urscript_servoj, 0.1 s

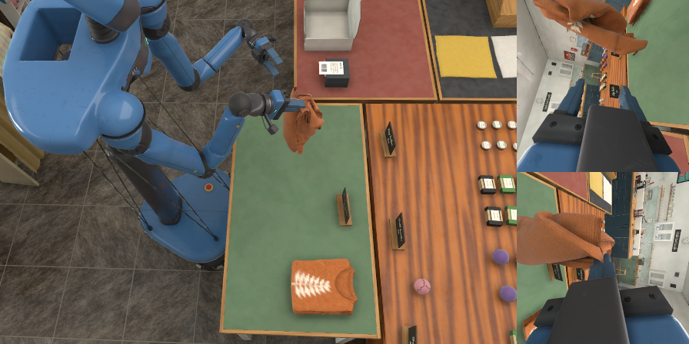R joints -26 20 134 -5 -92 -88, 565 -6 523, 84 30 -46, 43 16 89, 5. L joints 45 4 103 82 -99 -158, 481 306 338, 61 -78 -17, -20 6 -98, 66. Torso joints 819. Base. Camera 508 -812 1699, -6 43 -90, 100 3 -5
servoj([-0.4483, 0.3519, 2.3424, -0.0917, -1.5996, -1.5321]) # right
rq_move(242) # right
servoj([0.7820, 0.0612, 1.7936, 1.4353, -1.7336, -2.7567]) # left
rq_move(76) # left
set_torso([0.819])
set_base([0.000, 0.000, 0.0000])

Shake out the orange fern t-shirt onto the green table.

servoj([-0.4531, 0.4920, 2.3979, -0.0992, -1.6168, -1.5514]) # right
rq_move(249) # right
servoj([0.7834, 0.0636, 1.7873, 1.4357, -1.7342, -2.7598]) # left
set_base([0.000, 0.000, 0.0003])
